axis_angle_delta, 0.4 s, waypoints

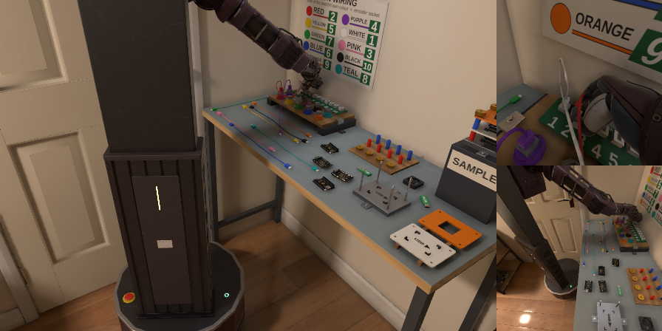R 487 -541 870, 41 22 -89, 61 -79 9, 1, tips 18 30 90, 15 51 92, 6 37 53, -9 36 47, -18 35 42. Base. Camera -1053 -221 1446, 85 -4 -53, -4 -100 1

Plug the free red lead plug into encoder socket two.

position: -0.2 0.0 -0.6; rotation: 0.46 -0.73 -0.50 8.0; gripper: 0.0; thumb: 0.2 2.5 -1.8; index: 0.6 -2.6 -2.1; middle: 0.0 0.0 0.0; ring: 0.0 -0.1 0.0; little: 0.0 0.0 0.0
base: 0.0 0.0 0.0
